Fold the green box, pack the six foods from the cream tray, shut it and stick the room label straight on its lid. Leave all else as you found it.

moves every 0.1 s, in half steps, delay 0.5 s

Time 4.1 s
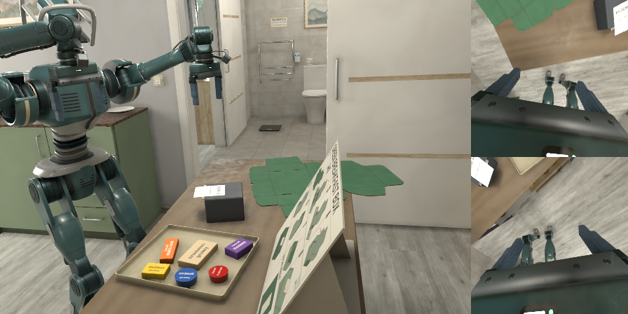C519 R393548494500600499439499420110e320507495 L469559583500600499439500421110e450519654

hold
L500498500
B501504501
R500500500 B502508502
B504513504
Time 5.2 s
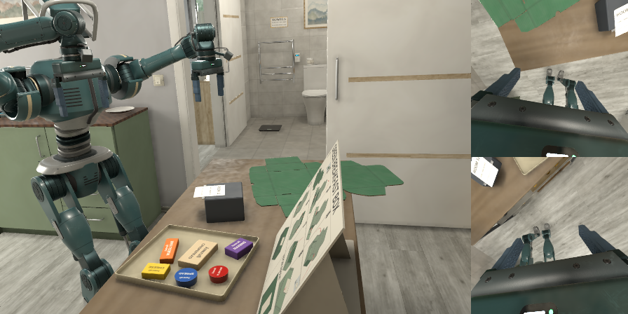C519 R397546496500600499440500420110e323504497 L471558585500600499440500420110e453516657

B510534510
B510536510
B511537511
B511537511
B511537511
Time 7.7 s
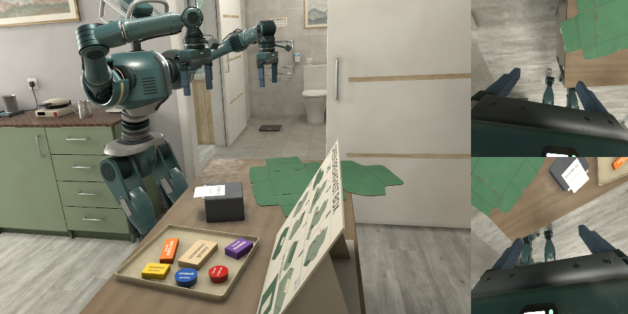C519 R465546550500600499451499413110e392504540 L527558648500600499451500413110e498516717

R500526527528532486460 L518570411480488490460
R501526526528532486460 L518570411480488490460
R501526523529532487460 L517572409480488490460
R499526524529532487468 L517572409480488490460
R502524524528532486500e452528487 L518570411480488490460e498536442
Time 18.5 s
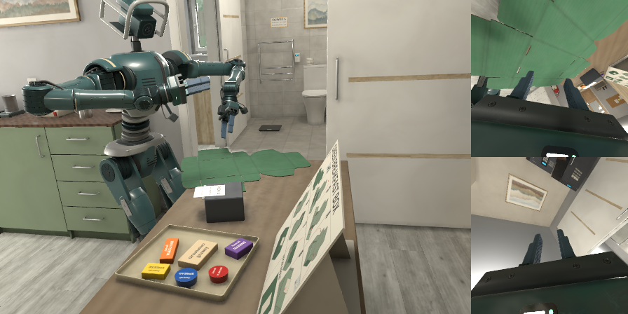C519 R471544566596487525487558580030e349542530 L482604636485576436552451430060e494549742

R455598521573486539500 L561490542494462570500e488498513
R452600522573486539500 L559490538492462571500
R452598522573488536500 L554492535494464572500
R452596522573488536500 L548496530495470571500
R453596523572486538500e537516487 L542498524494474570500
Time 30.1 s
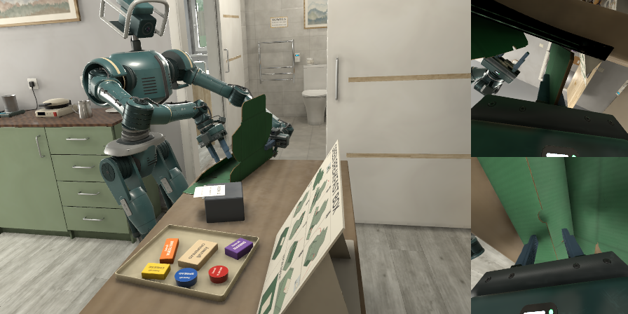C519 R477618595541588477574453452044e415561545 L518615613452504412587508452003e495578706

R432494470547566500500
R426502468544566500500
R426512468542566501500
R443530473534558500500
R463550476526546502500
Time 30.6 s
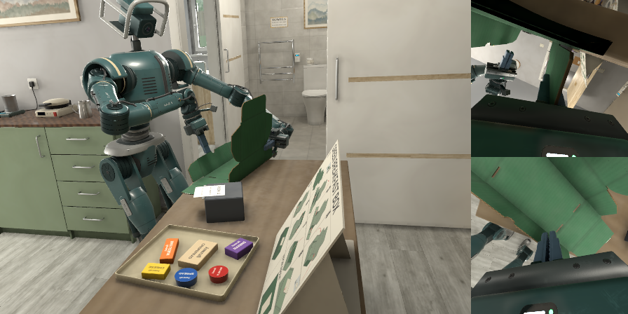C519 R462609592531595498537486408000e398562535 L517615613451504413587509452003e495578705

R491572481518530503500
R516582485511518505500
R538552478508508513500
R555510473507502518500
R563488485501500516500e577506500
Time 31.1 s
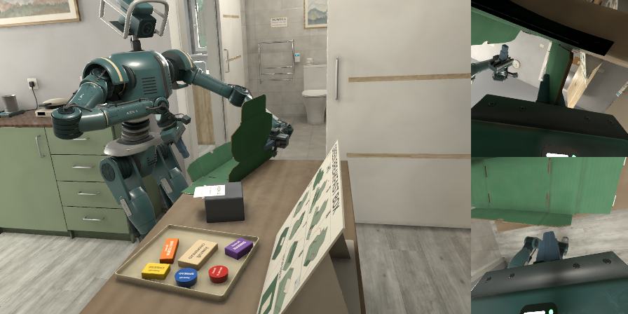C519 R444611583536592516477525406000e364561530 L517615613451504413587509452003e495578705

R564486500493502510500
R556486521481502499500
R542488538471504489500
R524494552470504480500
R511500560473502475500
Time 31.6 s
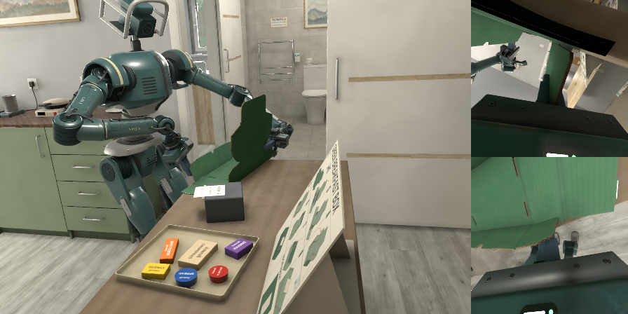C519 R450625577531593521459533415000e367566531 L517615613451504413587509452003e495578705

R499508562479502475500
R491512556487500478500
R491508533493500485500
R495504511
hold
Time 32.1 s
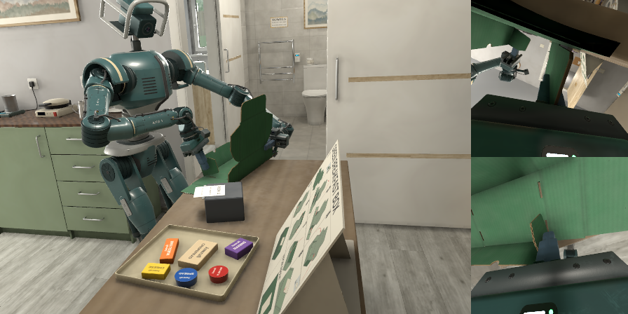C519 R463622584534594503457518412000e386570535 L518615613451505413587509451003e495578705

hold
R523488479510496507500
R545474459521494513500
R545468442526494509500
R534470433526492502500
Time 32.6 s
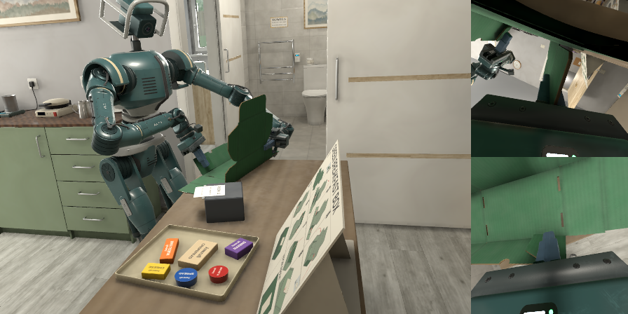C519 R462624595549587492459515410000e390578539 L517615613450505413587509451003e495578705

R518472421526490495500
R507474409529492487500
R510482398532502484500e430470484
R521490397533514485500
R539496407533520489500
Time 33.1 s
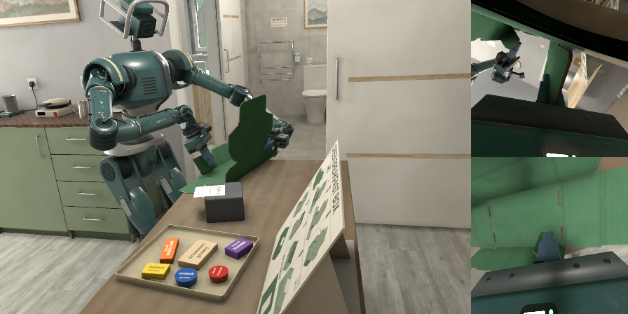C519 R469619587544590505461524411000e388571536 L517615613450505413587509451003e495578705

R550504422529524494500
R563510452522520497500
R565516478514516498500
R545528513507508498500
R516538539502500497500
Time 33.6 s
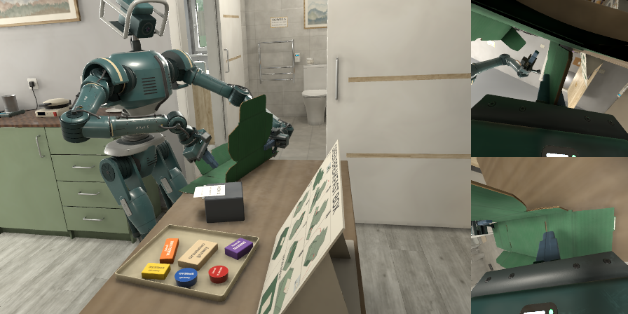C519 R474613562553580529466552422000e371564530 L517615613451505413587509451003e495578705

R481532550497494498500
R459516552491490496500
R460510555484488495500
R474512563472486497500
R494512562458484504500
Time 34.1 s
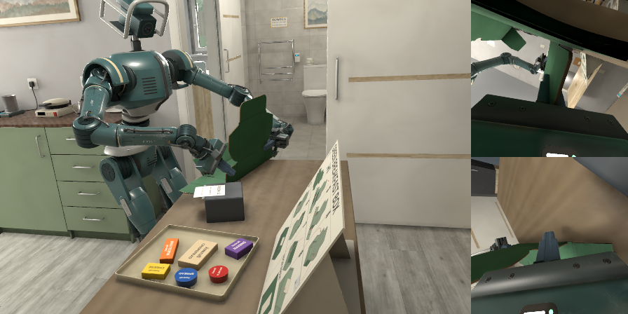C519 R488617551561571534457566439000e380570533 L517615613451505413587509451003e495578705

R513508559448486509500
R532500548452494512500e589504518
R543496539459504512500
R552496523470508510500
R553496509481508509500
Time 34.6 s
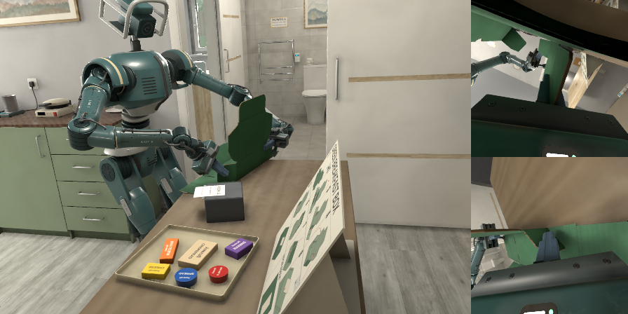C519 R481621565561573530465559427000e375571533 L517615613450505413587508451003e495578705

R533498502
hold
hold
hold
R469484512502500504540
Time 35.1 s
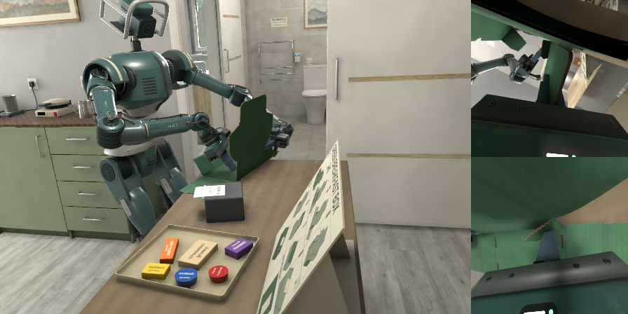C519 R492622577551586498462521410000e401572540 L518615613451505413587509452003e495578706

R435468524506500509540
R424450519511500515540
R425438504517500520540
R426440483524508528540e461456472
R426452463527520537540 L502500501502500501500
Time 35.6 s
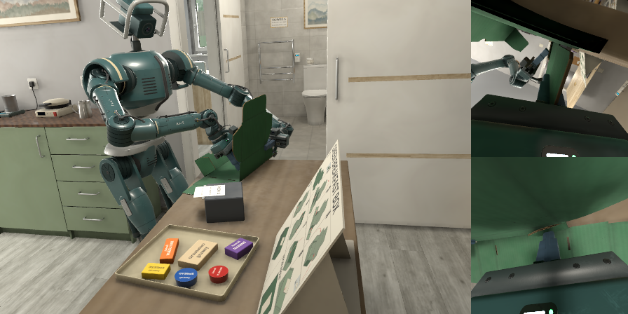C519 R494622577550586496461519410000e402572541 L518615613452504412588509452003e495578706

R425470443530536547540 L503498500502500504500
R426488428533550554540 L504496501501502506500
R427496424533556556540 L506494499501502506500
R428498425533558556540 L504494498501500506500
R429502431530562547537 L504494498500500507500
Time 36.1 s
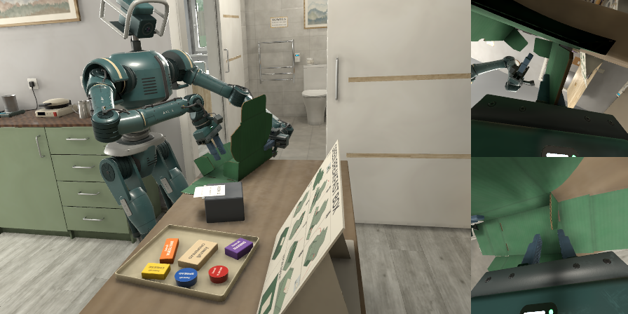C519 R475609579536593507455523414037e393565534 L517615613451504413587509452003e495578705

R430512436527566537500 L506494499498500509500
R431528445522572521500 L507492500499500512500
R434544454514576508500e388484497 L507490500499500514500
R444556464509568502500e399478503 L506490499499500512500
R460566473507552500500 L506492499498500509500
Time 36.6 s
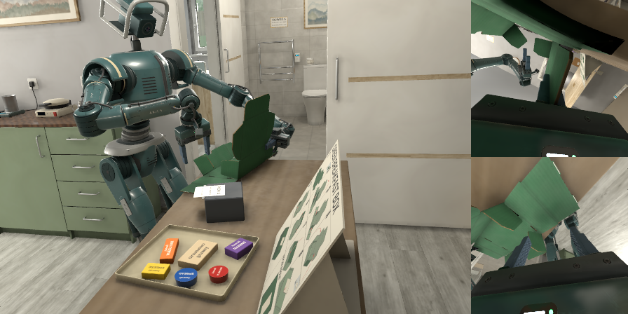C519 R455605560497596529414513451082e383560531 L518614613450503413586515451003e495577704

R482578491504528501500 L506496499
R500580507
R518550530
R526512546498500499500 L501504498501500498500
R524476545 L500512497505500496500
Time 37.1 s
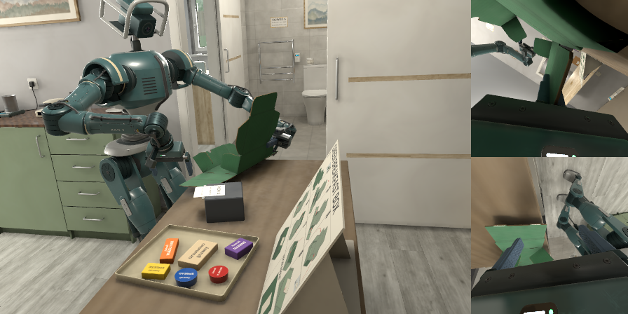C519 R436616545511587548402500522110e355557530 L520611613450497413584525451003e494578700

R521452535 L496522495509500494500
R525442541500500500500 L492518491508500496500
R527444547500502500500 L492512491502500497500
R528452553498504499500 L492504494498500496500
R529462558495506496500 L491502498496500492500
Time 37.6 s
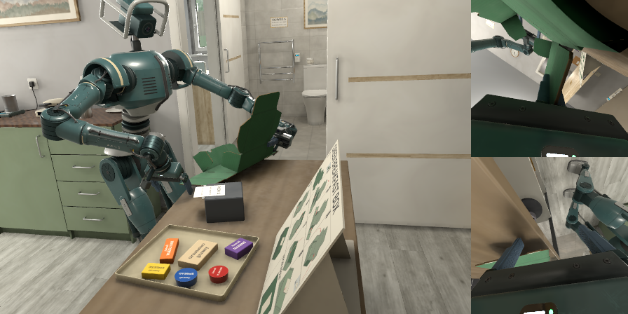C519 R438628551515587548405500530110e358561531 L521612613450498413583526451003e494578699

R534470562489508495500 L489500502492500484500
R535478563486510492500 L486500505488500479500
R534486562483510490500 L484500505489500477500
R532492558482510491500e544508500 L485500504490500480500e503494527
R531498552482510491500 L489500505492500484500
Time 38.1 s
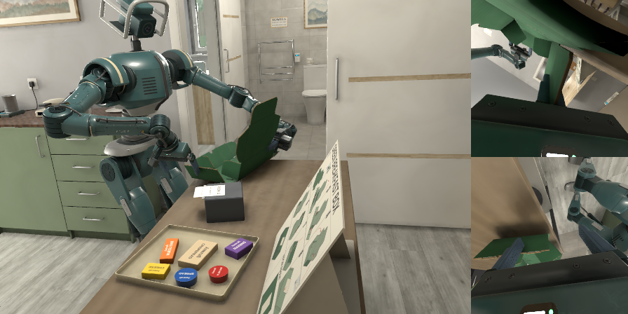C519 R444615562517587546406501533110e361560530 L520615612450505413584525453003e495578699

R531502550481512489500 L495500504495500489500
R529508548481512489500
R527512545480510490500 L500502500501500496500
R523514539482506491500
R520512534483504493500
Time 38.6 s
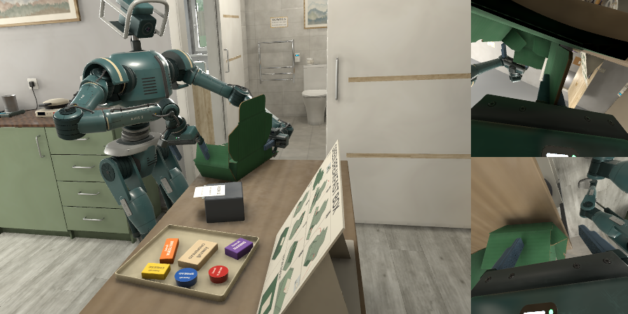C519 R453609578528591531410513542110e370561530 L517615613451504413587506451003e495578706

R512510521489502495500
hold
hold
hold
R493510502494496491500
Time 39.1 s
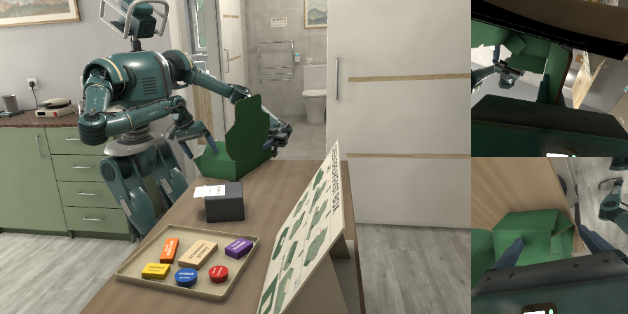C519 R461611591540591511417530547110e385568533 L516615614451504413587501451003e495578707

R488518506489496482500e474532508
R488514506492498487500e478530509
Re491514506
hold
hold
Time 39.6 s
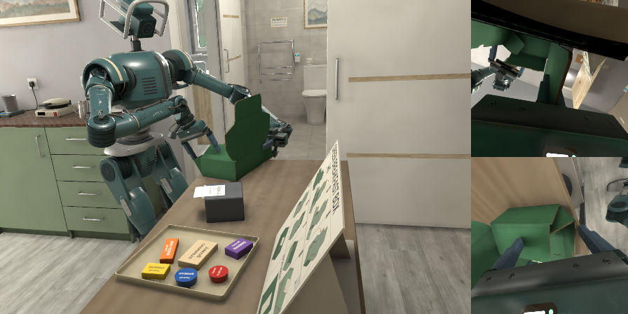C519 R463612593544590505419537546110e388571535 L516615614451504413587501451003e495577707

R505504496499498502462
R514502491497500500500e504508505
R519502491494500501500e510516510
R519502491493502502500e516516512
R519502491492504501500e518516513
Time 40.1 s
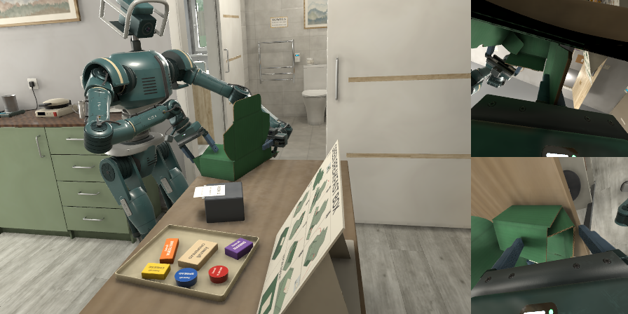C519 R461614594552585501423546544110e385575536 L516615614450504413587501450003e495577707

R519502491492504501500e518518516
R514508495493502502500e514518515
R509516502496502502500e511520515
R508520506495504504500e513524519
R507518508493504502500e516524522
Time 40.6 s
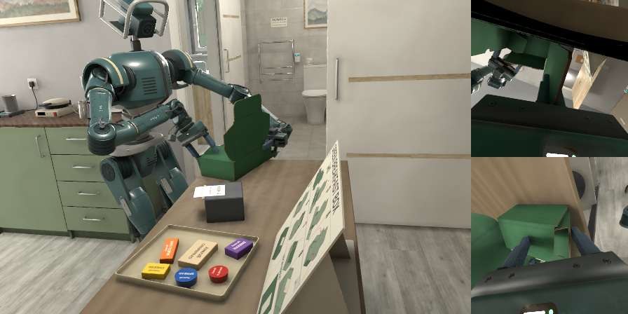C519 R465613593553585497424548543077e387577538 L516615614450504413587501450003e495577707

R502512507e509516514
R500508503e504506505
R500504500500498503500e502500501
hold
hold
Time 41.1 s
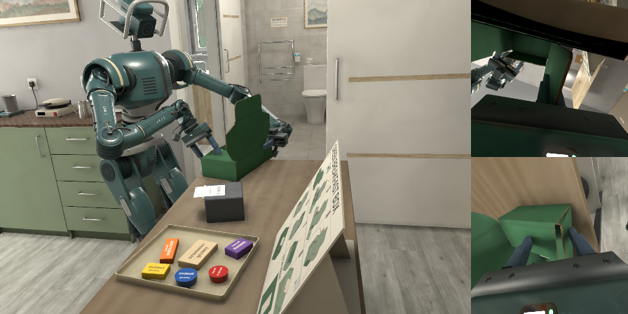C519 R468616593551585489425550543072e392584544 L516615614451505413587500451003e495577707

R493504490498468513514e480496490
R487506481495434524500e469478475
R485506474493422522500e472458464
R487502473494422518500
R491500471493420517500
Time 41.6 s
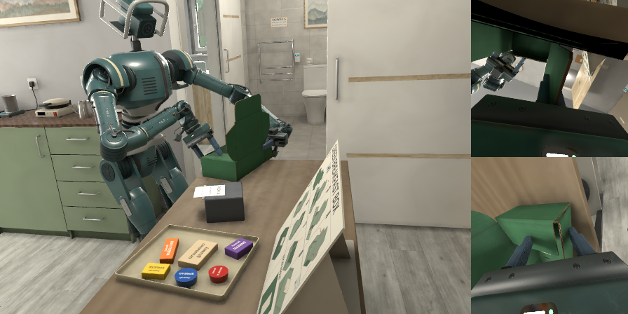C519 R469616593551585488425551542072e393585545 L516615614451505413587500451003e495577708

R497498470492420514500
R506500472492420511500
R512500474493422510500
R518500476495422506500
R521500478495426504500
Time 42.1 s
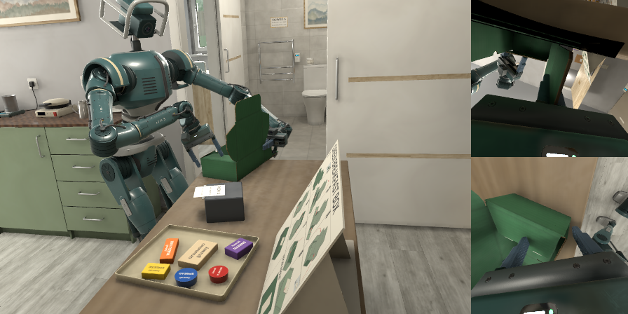C519 R466617589539592506408539493086e387578538 L516615614451505413587500451003e495577708

R514500488496454502500
R504500495499484502500
hold
hold
R505504496498500499460
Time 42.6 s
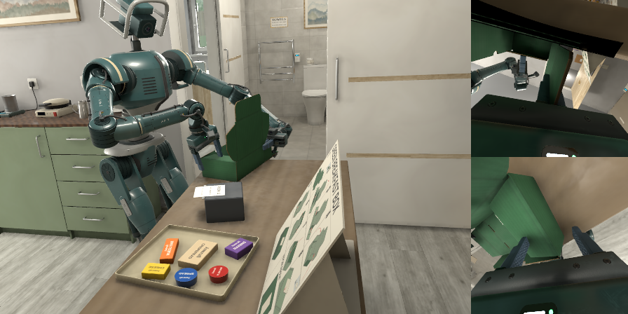C519 R468616582518596521437528428086e391570536 L516615614451505413587500451003e495577708

R510504497498500499460
R513504502499500502462
R512504507
R510508510497502500500
R507512510493502502500
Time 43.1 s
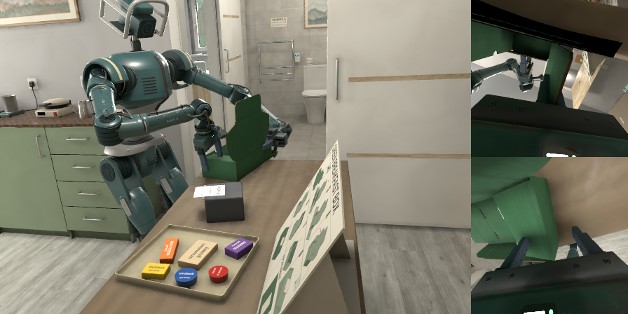C519 R470616580512596523453526416086e395569537 L516615614451505413587500451003e495577707

R505524506484502508500
R503536502476500512500e540496517
R500544500474500515500
R497542498473500517500 L500500500501500498500
R497526498482500511500
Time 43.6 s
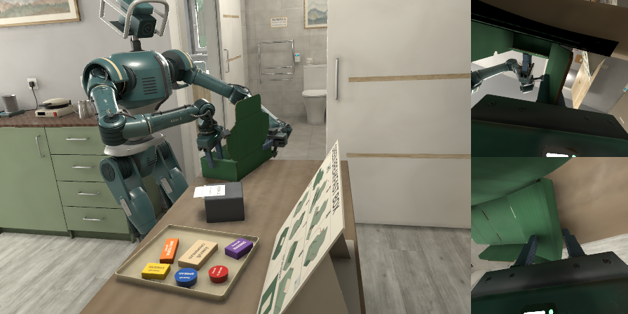C519 R473617582512597523453526415046e398570538 L516615614451505413587500451003e495577708

hold
hold
R500502500
R500504500500500500463
R498510496
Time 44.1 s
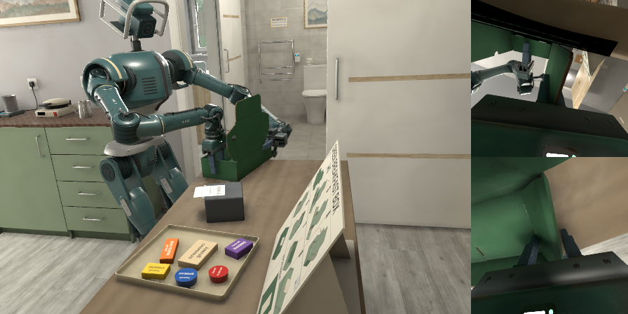C519 R473626582501600503451503413044e408570543 L516615614451505413587500451003e495577708

R494516491
R494516491
R493518490
R493518490
R493518490
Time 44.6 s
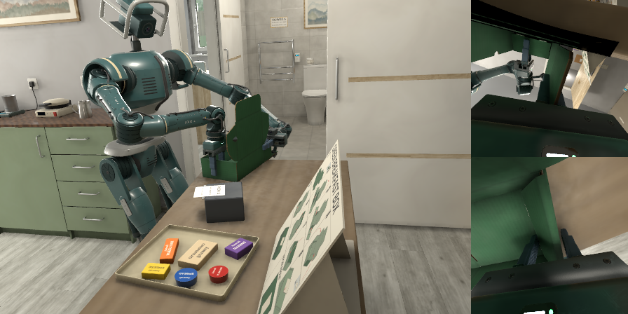C519 R473627582500600500451500413042e409571544 L516615613451505413587500451003e495577708

R494518491
R498514499499500502497
hold
hold
hold
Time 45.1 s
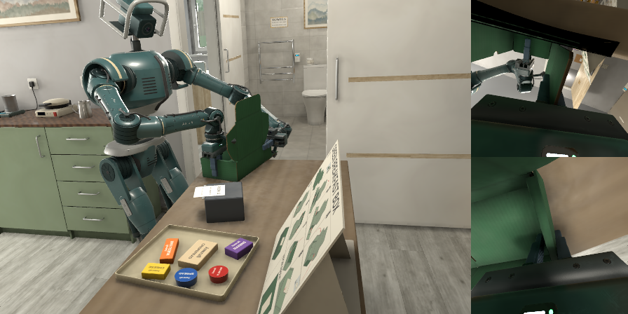C519 R472628580501600501451502413016e406571543 L516615614452505413588500452003e495577708

hold
R498528499
R497540498
R497542498
hold
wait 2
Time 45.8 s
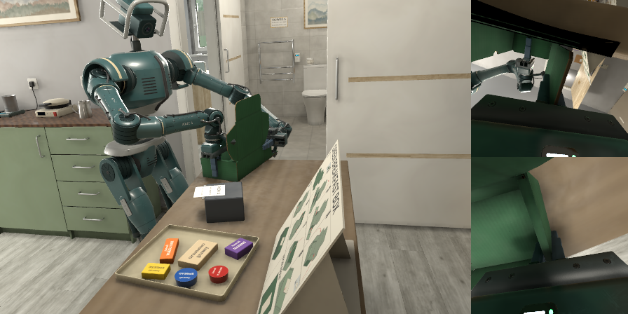C519 R472628580500600500451500413009e406571543 L516615614452505413587500452003e495577708

R496516499 L500502497500500500513
R496504499 L505502504
R496502499 L525502533502500504500
L545500568505500506500
L553500583505500506500
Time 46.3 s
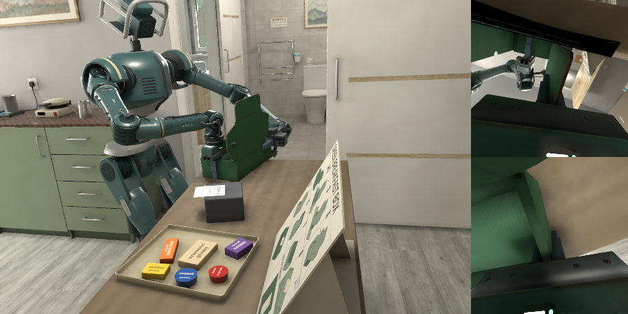C519 R472630580501600500451501413009e406572543 L516614614452505413587500452003e495577708

L549500578504500508500
L530500547
hold
hold
hold
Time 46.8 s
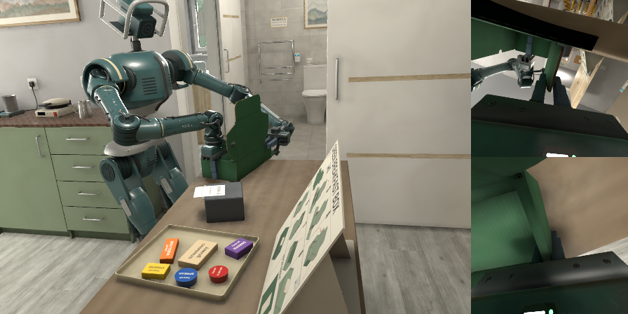C519 R472630579501600500451500413009e406572543 L521615621451505413587503452016e495577710

L500500500
hold
L503502500499504482484
L506506499497508450500
L508506499495512429500
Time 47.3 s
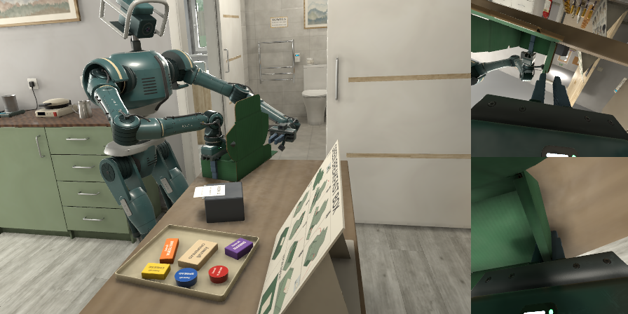C519 R472630579501600500451500413009e406572543 L528615632451505413587507452016e495576710

L510506500494512424500e513464529
L511506498494512424500
L513506499494514424500
L511506498496512428500
L510504497498512432500
L508506493499512430500
